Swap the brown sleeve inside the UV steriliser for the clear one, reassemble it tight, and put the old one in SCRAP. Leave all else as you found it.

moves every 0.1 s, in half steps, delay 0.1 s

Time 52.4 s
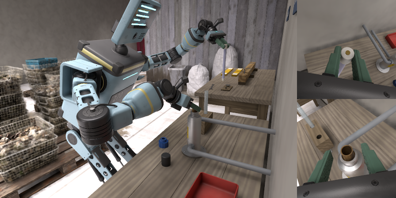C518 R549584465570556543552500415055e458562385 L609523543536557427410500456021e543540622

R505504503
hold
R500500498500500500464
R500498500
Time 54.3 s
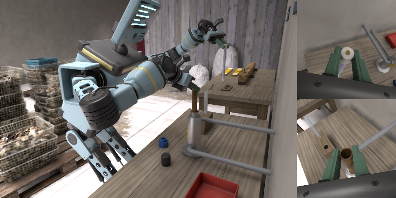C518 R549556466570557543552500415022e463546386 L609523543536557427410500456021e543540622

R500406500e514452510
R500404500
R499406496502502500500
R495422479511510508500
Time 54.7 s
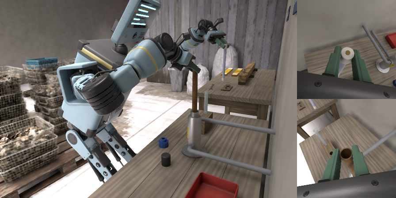C518 R549536465570557543552500415022e466536389 L609523543537557427410500456021e543540622

R490438457521518517500
R482476432532528528500
R479512412541538535500
R478530404544542538500
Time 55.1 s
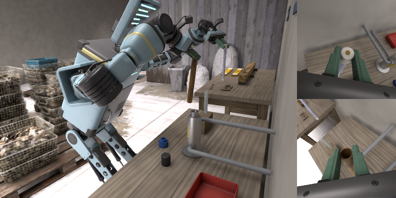C518 R546527452568560542531528409022e459535386 L609523543536557427410500456021e543540622

R476534404544542538500e438514475
R477534406542544538500
R476534404542544538500
R477540406540544539500
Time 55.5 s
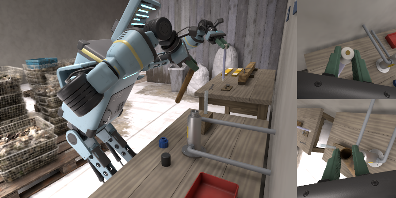C518 R541535432563565541490560421022e447539381 L609523543536557427410500456021e543540622

R476548404540546539500
R477556406538548537500
R477560408535546535500
R479566412533544536500
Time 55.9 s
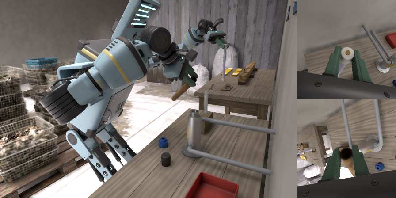C518 R535546412559571540449570451022e436543379 L609523543536557427410500456021e543540622

R480570416531544534500
R480576420529544530500
R481580424528542528500
R482582428526540527500
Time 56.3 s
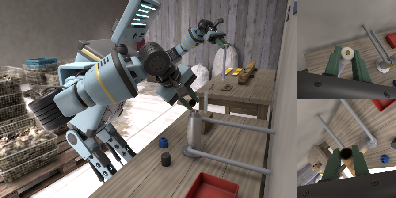C518 R531560396555575538425564483022e429547378 L609523543536557427410500456021e543540622

R482584432524538527500
R482586432522538525500e486510500
R482586432522540525500e492508499
R482586432522540525500
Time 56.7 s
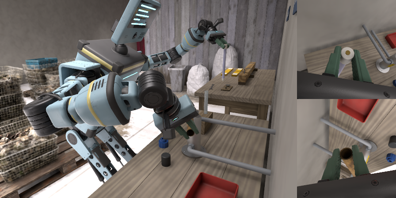C518 R528578381551578537414548517022e426549378 L609523543537557427410500456021e543540622

R482588434522540525500
R484586434520540523500
R482586434520540523500
R483584436519538521500
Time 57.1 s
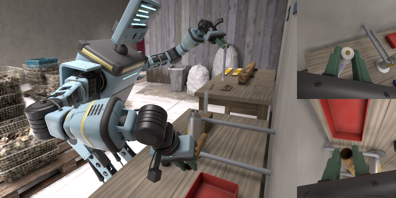C518 R523599365546582535419524553022e428554378 L609523543537557427410500456022e543540622

R485576439517536520500
R487558453512528516500
R492540469508520511500
R496520484503510506500
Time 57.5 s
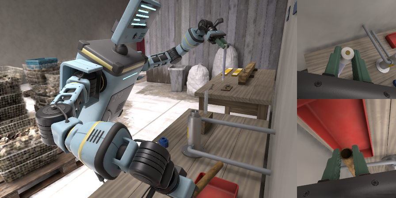C518 R521611355544583534429509570022e433557379 L609523543536557427410500456022e543540622

R499506496
R500498500500500500500
hold
R500502500
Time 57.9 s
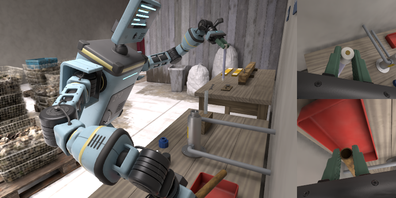C518 R520613354543584533431507572022e434558379 L609523543536557427410500456022e543540622

R500518500
R502536500
R502554498
R500564498
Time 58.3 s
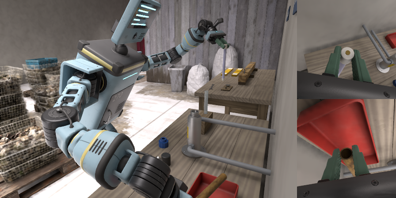C518 R521620354543584533431507572022e435560379 L609523543536557427410500456022e543540622

R500568500
R500564500
R502552500500498500500
R500536500
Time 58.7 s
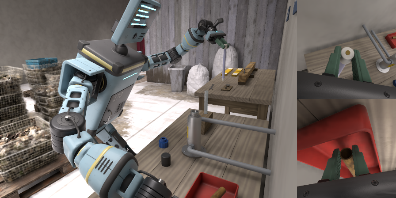C518 R521633354543584533431507572022e439566381 L609523543536557427410500456022e543540622

R500524500
R500518500500500500513
R500512500
hold
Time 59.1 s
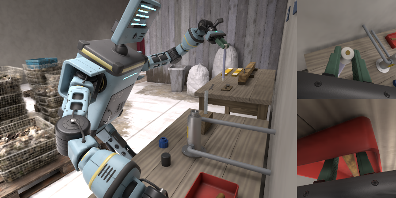C518 R521638354543584534430507571035e441568382 L609523543536557427410500456022e543540622

hold
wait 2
R500476500
R500452500
R500432502e480462489
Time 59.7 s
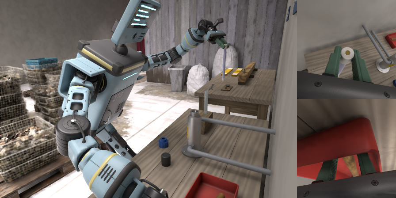C518 R521634354543584534430507571035e439566381 L610523543536557427410500456022e543540622

R499422508498496498500
R499418522495488493500
R498420541490476487500
R495424563485462480500
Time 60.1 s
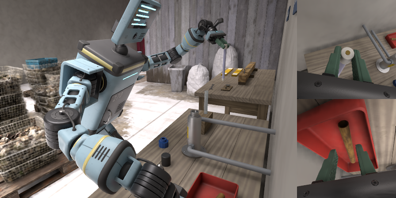C518 R521618357544583534427511567035e431558379 L609523543536557427410500456022e543540622

R493428582480452475500
R493434592478448471500
R493434594475446469500
R493434594475446469500
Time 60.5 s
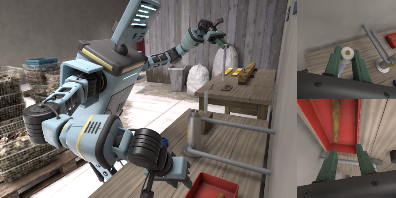C518 R519601377548580537412539529035e419553378 L609523543536557427410500456022e543540622

R493434594475446469500
R495434596475448467500
R495436596475450467500
R498438597473450467500
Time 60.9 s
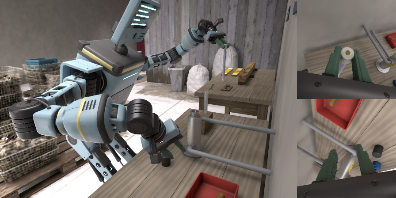C518 R518589395551576540419558491035e413551379 L609523543536557427410500456022e543540622

R502440597473450465500
R506444600473448464500
R511450604471450464535e524492497
R517454605471452464500
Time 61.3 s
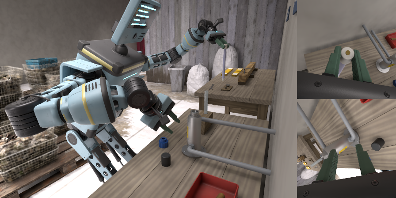C518 R519576416554572544448570451036e415549379 L609523543536557427410500456022e543540622

R521458606471452464500
R525466607468452462500
R532468609468454462500
R535474606470456462500e588500506
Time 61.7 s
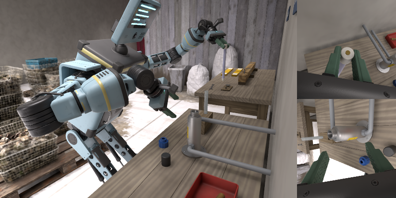C518 R524568439557567547489563423070e429550378 L609523543536557427410500456022e543540622

R535476606470456462500e592496511
R538478608468458462500e599496516
R540480607468460462500e605496525
R542486607471464464500e606496535
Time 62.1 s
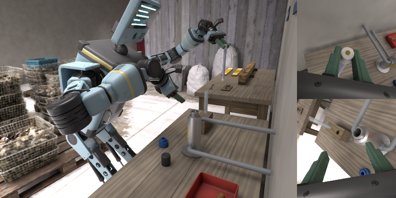C518 R533563465559562551536537414070e451549382 L609523543537557427410500456022e543540622

R545492605475468467500e606494546
R547500602478474471500e602498552
R551506600480478475500e597498559
R553512600483482480500e594500567
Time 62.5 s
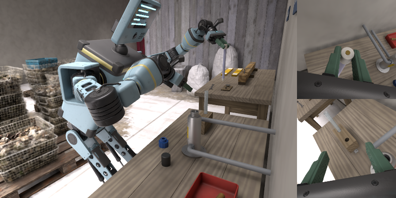C518 R542562485561558553557514419070e473548392 L609523543536557427410500456022e543540622

R556516595488486486500e587502574
R560526592492490489500e577512574
R563532588495494493500e570516577
R563538584e562520578
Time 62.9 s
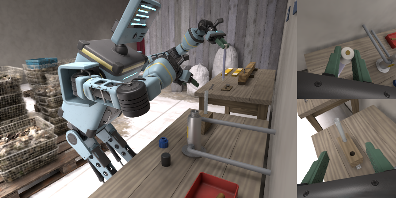C518 R554567505562557554566501425070e491550409 L609523543537557427410500456022e543540622

R564538582e557522585
R564538580e548522584
R559538574e540520579
R546530556
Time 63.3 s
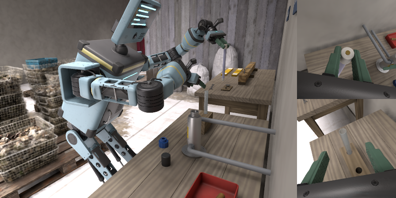C518 R568574523562557555566500425070e502554427 L609523543537557427410500456022e543540622

R531522536
R516510516
R507504503
hold
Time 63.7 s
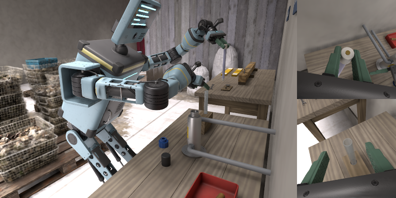C518 R574578530562557554566500425070e504555433 L609523543536557427410500456022e543540622

hold
R511514508500500500485
R523528519
R528534524
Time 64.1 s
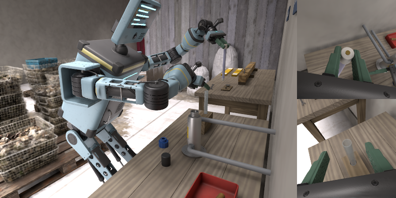C518 R576580531562557554566500425056e505557435 L609523543537557427410500456022e543540622

R528532524
R525526523
R521520519
R512512510
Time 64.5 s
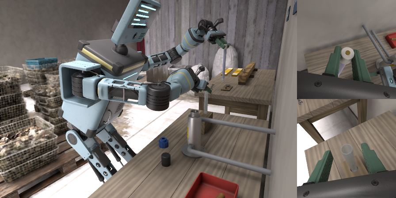C518 R582586536562557554566500425055e507560442 L609523543536557427410500456022e543540622

hold
hold
R500500498500500500464
hold
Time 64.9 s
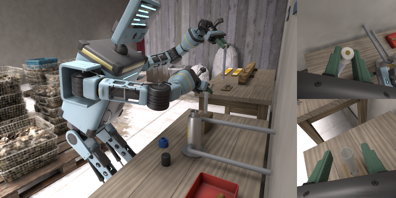C518 R582587537562556554566500425055e507560443 L609523543536557427410500456022e543540622

R500500500
hold
hold
hold
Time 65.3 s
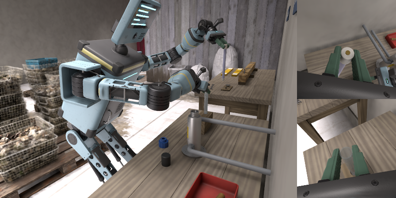C518 R582587537562557554566500425022e507560443 L609523543536557427410500456022e543540622

R500500500500500500497
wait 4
R500484500500500500494
R500466500
R498446500e504462497
R498432500
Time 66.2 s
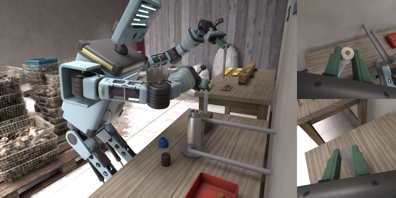C518 R582581537562557555566500425022e507556443 L609523543536557427410500456022e543540622

R500418500
R500412500
R497410494
R492414483
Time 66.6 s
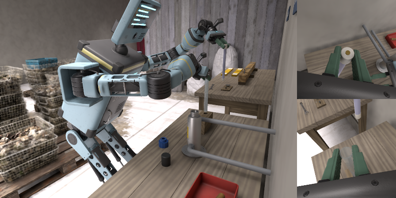C518 R582563537562557554566500425022e508546443 L609523543536557427410500456022e543540622

R482422458500504500500
R473432435502506500500
R466442420502506498500e473470427
R462452415500506500500e467472422
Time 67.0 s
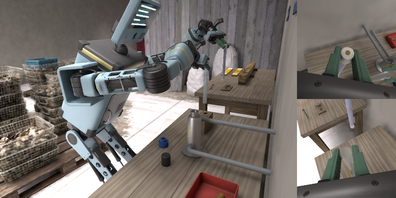C518 R577548524564556552563500423022e504538432 L609523543536557427410500456022e543540622

R461454413500506500500
R461454411500506500500
R461454411500506500500
R461456411500506502500
